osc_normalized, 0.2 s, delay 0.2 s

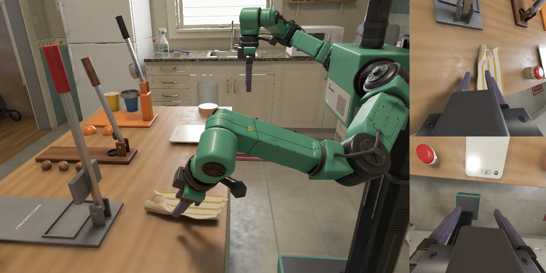R 400 -131 220, 0 0 -100, 0 -100 0, 80. L 570 394 75, 42 -44 -80, -6 -89 46, 34. Camera 445 932 485, 10 -91 -41, -99 -10 -2

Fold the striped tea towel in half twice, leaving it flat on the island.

[0.000, 0.000, 0.000, 0.000, 0.000, 0.000, -1.00, 0.075, -0.074, 0.012, -0.081, 0.065, 0.369, 0.76]
